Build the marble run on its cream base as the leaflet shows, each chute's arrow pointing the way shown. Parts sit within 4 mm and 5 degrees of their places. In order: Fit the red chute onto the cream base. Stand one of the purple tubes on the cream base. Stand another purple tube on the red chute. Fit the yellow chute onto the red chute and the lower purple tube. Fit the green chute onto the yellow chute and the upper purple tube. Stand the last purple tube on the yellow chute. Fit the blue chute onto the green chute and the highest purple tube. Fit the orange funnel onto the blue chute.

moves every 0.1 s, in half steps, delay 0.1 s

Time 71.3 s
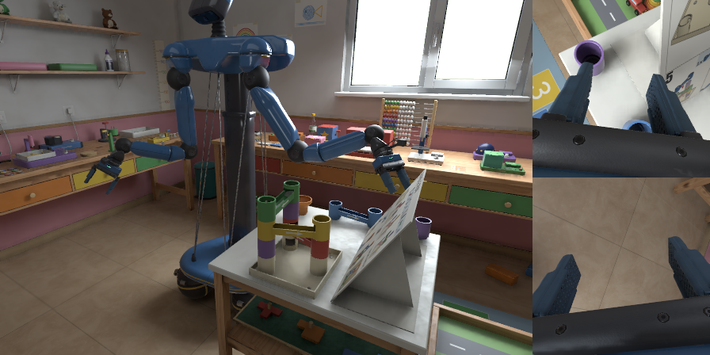C518 R300626586449579466417444494094e395596650 L623601502531570436409503459058e537578575

L557560460490484499500
L535552465492490499500
L518538475
L507522485498498500500
L501510492
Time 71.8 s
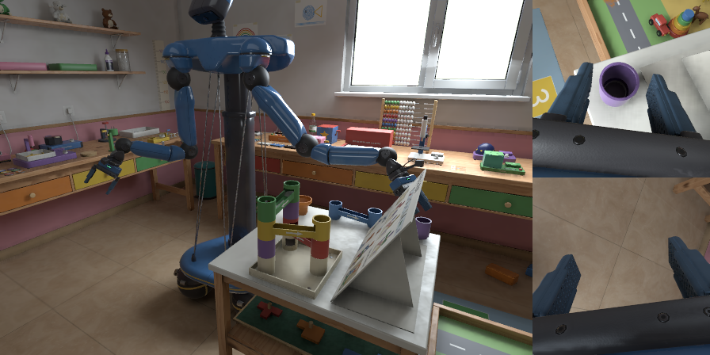C518 R300626586449579466417444494094e395596650 L636615495538566435414500450058e543572570

L498502496
hold
hold
L500490502502502498500
L502480504504506496500
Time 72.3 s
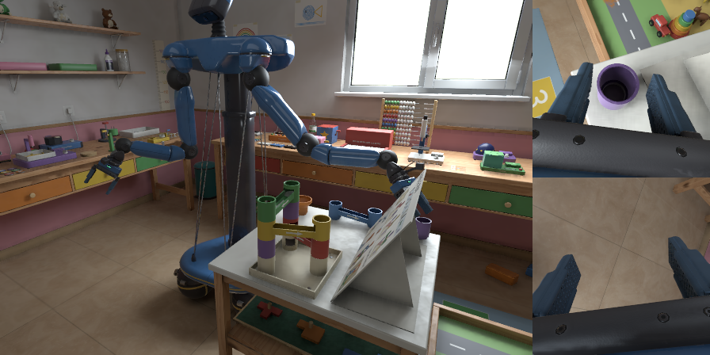C518 R300626586449579466417444494094e395596650 L635616494538566435414500450058e543572570

L502468504506510496500
L502460502506514496500
L500470498500514500500
L498486496494512506500
L498502496494508506500
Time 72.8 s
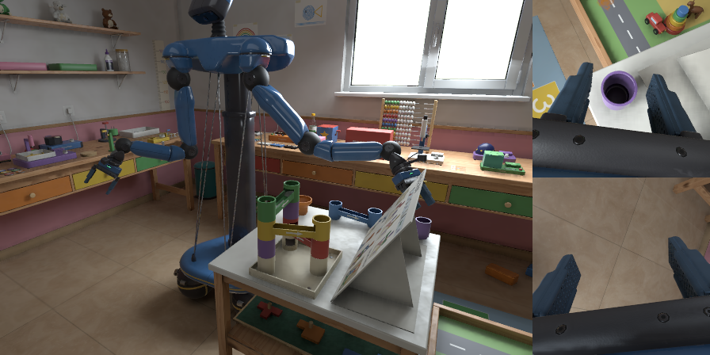C518 R300626586449579466417444494094e395596650 L636608494532567433409503459058e546569570

L500512496496504502500
L502510498
hold
hold
hold
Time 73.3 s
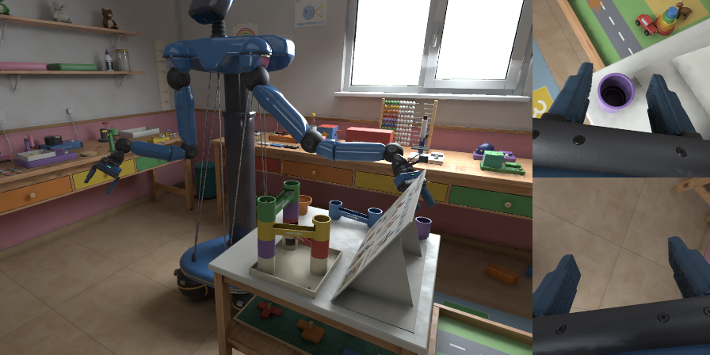C518 R300626586449579466417444494094e395596650 L636610494529566430408500462058e547568570

R500504500 L498504500
R500516500e500518500 L498518500e500518500
R500528500e500534500 L500530500e502532500
R500530500e500536500 L500530500e502534500
R500518500e500522500 L502518500e502522500
L500506500
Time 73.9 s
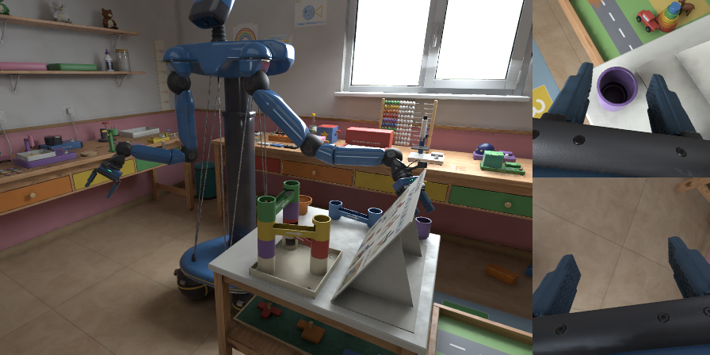C518 R300632586449579466417444494094e395602650 L636615494529566430408500462058e547573570

hold
hold
R500502500
hold
L500496502
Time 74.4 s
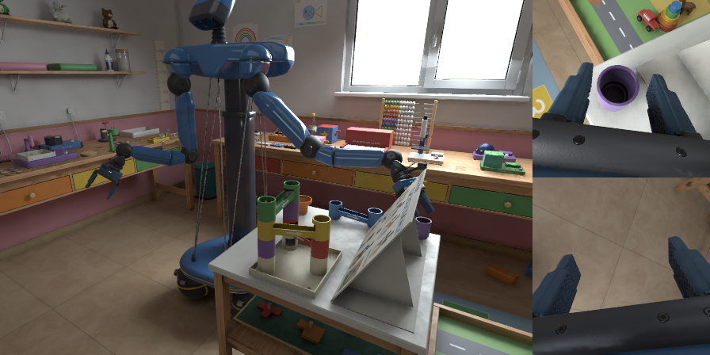C518 R300633586449579466417444494094e395603650 L636616494529566430408500462058e547574570

L498484504502500498500
L498480506504498496500
L496486504504498498500
L498504498
L505528490498502502500
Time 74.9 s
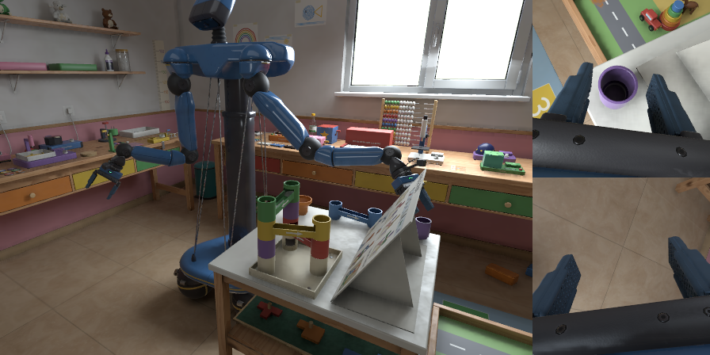C518 R300633586449579466417444494094e395603650 L635613494531567432408503461058e546576570

L509548487496502504500
L509554487496502504500
L505544488496500502460
L502528494498500500460
L500514496500500500460
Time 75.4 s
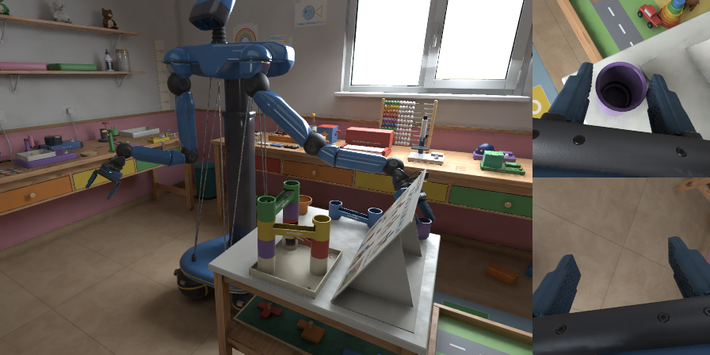C518 R301633586449579466417444494094e395603650 L637625491528565430407499462058e551570568

hold
L500500500
L500500502500500500490
L500500502500500500490
L500500500500500500490
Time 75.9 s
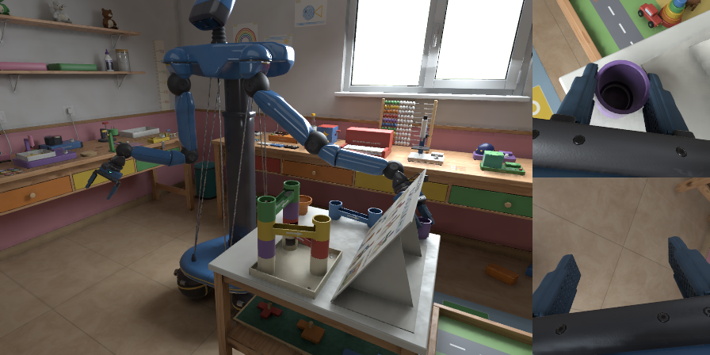C518 R300633586449579466417444494094e395603650 L637626491528565430407499462049e551569567

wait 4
R500498500 L500498500
R500490500e500490500 L500490500e498492500
R500478500e500476500 L500478500e500478500
R500466500e500464500 L500466500e500464500
R500458500e500460500 L500456502e498462500
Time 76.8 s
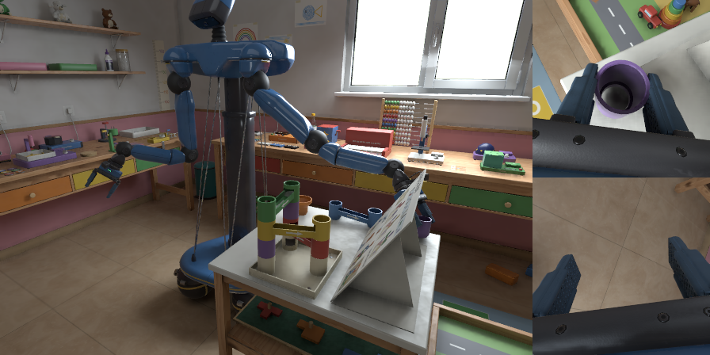C518 R301629586449579466417444494094e395598650 L637623491528565430407499462049e551565567

R500450500e498460498 L500448502e496464502
R500452502e498460498 L500450500e496464502
R500458500e500460500 L500456500e498462500
R500460500e500460500 L500460500e500460500
R500460500e500460500 L500460500e500460500
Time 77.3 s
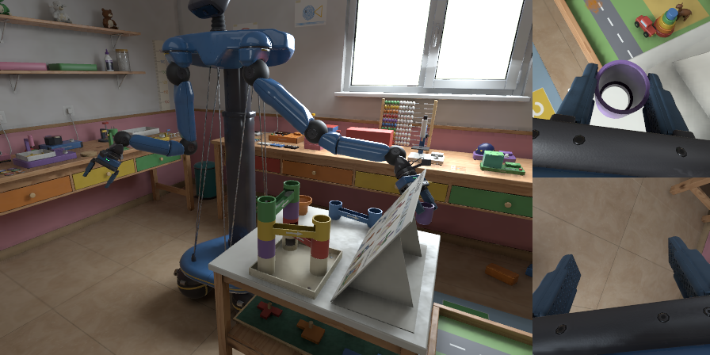C518 R301616586449579466417444494094e395587649 L637610491528565430407499462049e551554568

R500462500e500460500 L500462500e500460500
R500462500e500460500 L500462500e500460500
R500460500e500460500 L500458500e498462500
R500460500e500460500 L500458500e498462500
R498462500e500460500 L498462500e500462500
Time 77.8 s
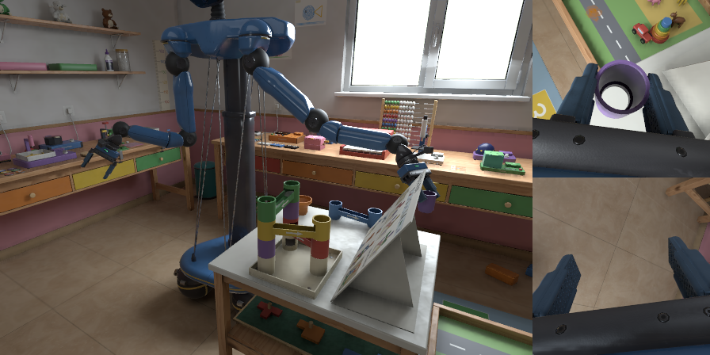C518 R301605586449579466417444494094e395576649 L637599491528565430408499462049e551543568

R498462502e500460500 L500462500e500460500
R500462502e500460500 L500462500e500460500
R500460500e500460500 L500460500e500460500
R500460500e500460500 L500460500e500460500
R500464500e502460500 L500462500e500460500
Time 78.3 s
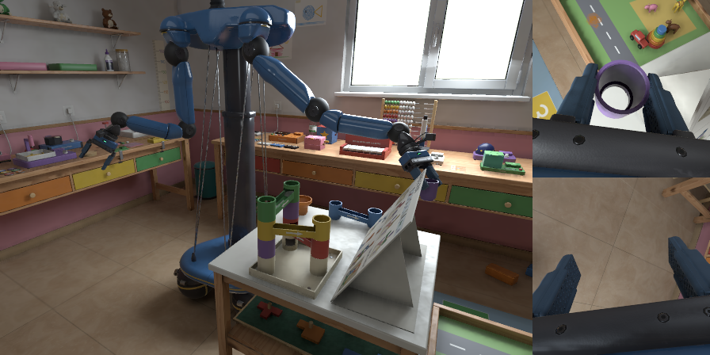C518 R300594586449579466417444494094e395565649 L637588491528565430407499462049e551532568

R500472500e502460502 L500470500e502458498
R500484500e502472502 L500482500e502468498
Le500488500
hold
hold
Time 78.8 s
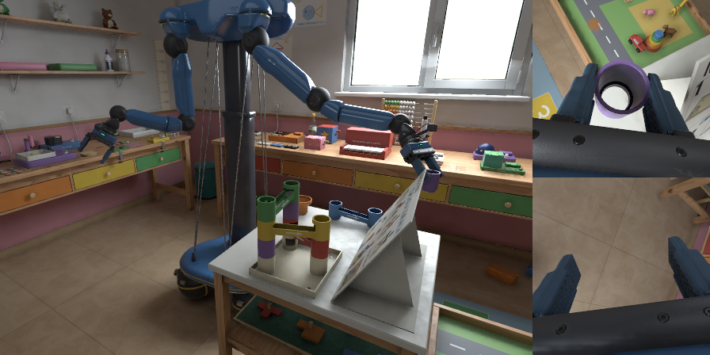C518 R300589586449579466417444494094e395559650 L637583491528565430407499462049e551525567

hold
L496496506502500500500
L491494511
L480490519504500498500
L468484528506500498500
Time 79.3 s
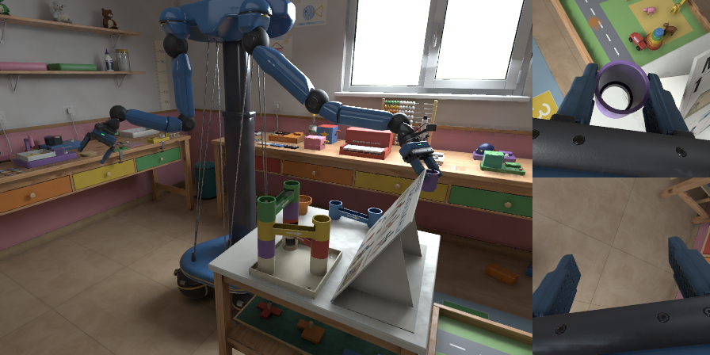C518 R301589586449579466417444494094e395559650 L636582492528566431407500462049e547530569

L447478532508502499500
L429474535510502501500
L410474517508504501500
L396474492506508500500
L390480465504508500500
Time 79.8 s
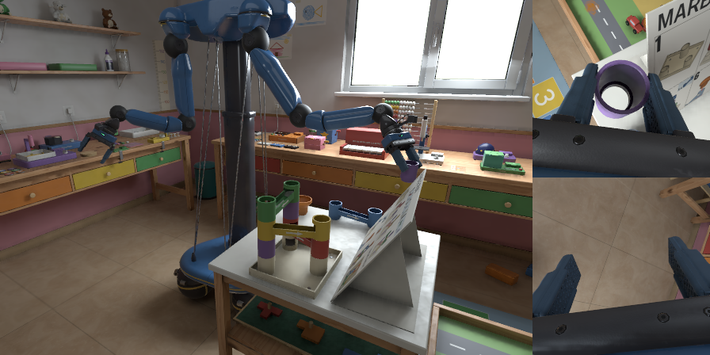C518 R300589586449579466417444494094e395559650 L617576499528571436407504464049e529546576

L390486443502510502500
L393490429498510502500
L398492424496510500500
L400494420496510500500
L402494418496510502500
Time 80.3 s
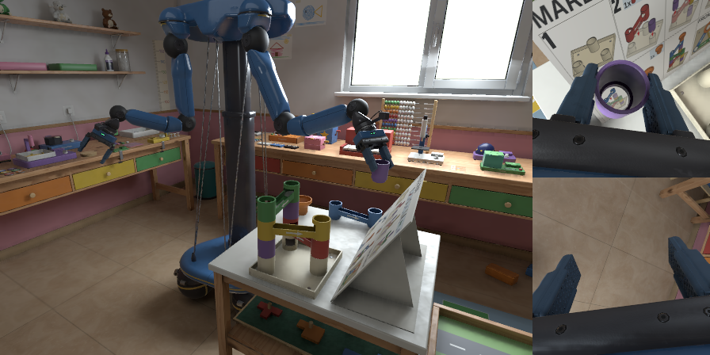C518 R300589586449579466417444494094e395559650 L587572481522571433404504472049e516550572

L402496418494510502500
L404496418494510502500
L404496418496510502500
L404496416494510502500
L408500419494510502500
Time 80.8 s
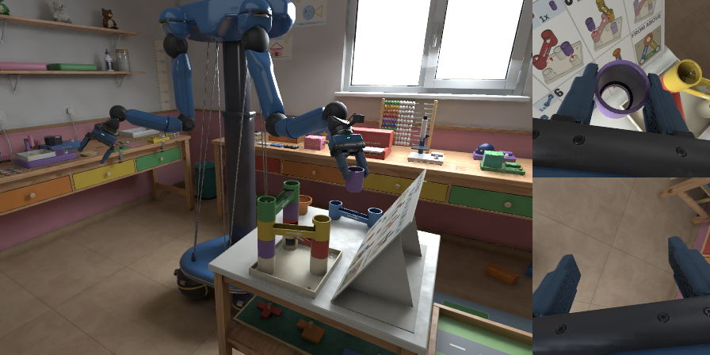C518 R300589586449579466417444494094e395559650 L560571458515569429402501481049e509550565

L412504423494510502500
L425506436496508500500
L440512449498506500500
L462514467498504502500
L481516486
